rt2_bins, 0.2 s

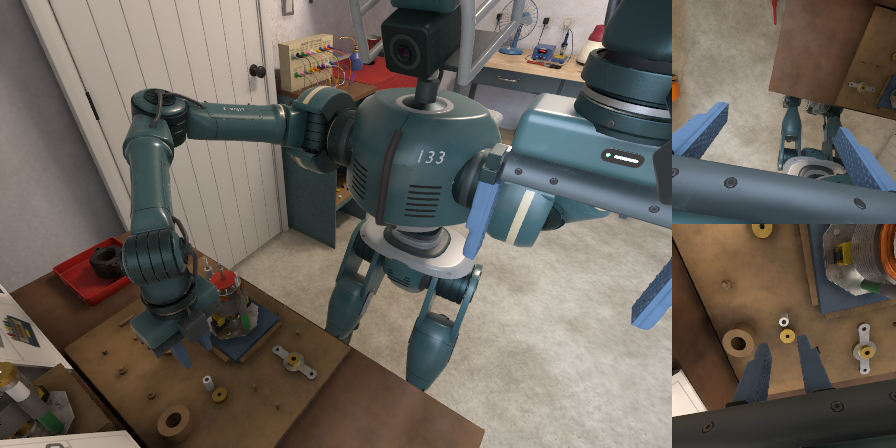R 498 -136 130, -1 -1 -100, -100 1 1, 28. L 380 258 448, 0 0 -100, 0 -100 0, 110. Base. Camera 635 229 640, -65 -45 -61, -58 82 1

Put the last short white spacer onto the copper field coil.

0 128 128 98 128 128 128 190 128 128 128 128 128 128 0 128 128 128
